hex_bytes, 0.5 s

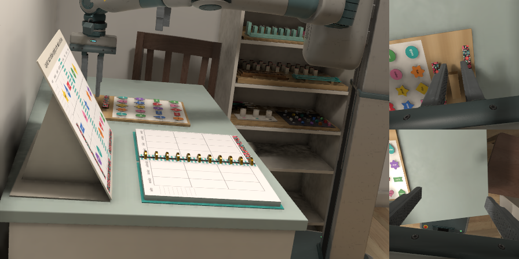R -83 247 2074, 0 100 0, 12 0 99, 128. L -255 414 1678, 1 100 0, -99 1 -11, 26. Base. Camera 478, 3 28 96, 99 -11 0

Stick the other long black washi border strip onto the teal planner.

7FA7FE7FC80080080000079E8D784E80C7F07FFCB4800800800
